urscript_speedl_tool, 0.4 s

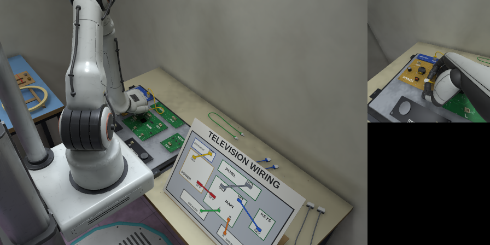R -255 931 1112, -36 85 37, 71 -1 71, 2, tips 26 49 154, 26 81 157, 9 63 96, -14 59 85, -31 57 77. Base. Camera 967, 0 67 74, 100 0 0

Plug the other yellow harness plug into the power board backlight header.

speedl(in_tool([-0.003, 0.000, 0.004, 0.03, -0.01, -0.05]), a=5)
rq_move(255)
set_thumb([0.000, 0.000, 0.000])
set_index([0.000, 0.000, 0.000])
set_middle([0.000, 0.000, 0.000])
set_ring([0.000, 0.000, 0.000])
set_little([0.000, 0.000, 0.000])
set_base([0.000, 0.000, 0.000])
